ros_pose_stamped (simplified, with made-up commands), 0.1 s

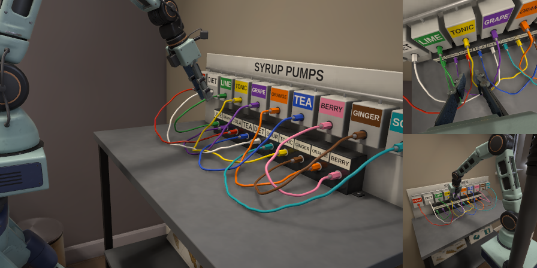R 596 84 1047, 51 0 -86, 0 -100 0, 27. Base. Camera 49 -891 1221, 47 84 -27, 88 -48 2
pose: {position: {x: 0.5965, y: 0.0838, z: 1.0469}, orientation: {x: -0.965, y: 0.001, z: -0.262, w: 0.001}}
gripper: {position: 0.0267}
base: {forward: 0.0000, left: 0.0000, turn_left: 0.000}

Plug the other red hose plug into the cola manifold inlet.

pose: {position: {x: 0.5705, y: 0.0843, z: 1.0709}, orientation: {x: -0.966, y: 0.001, z: -0.259, w: 0.001}}
base: {forward: 0.0002, left: 0.0000, turn_left: 0.000}
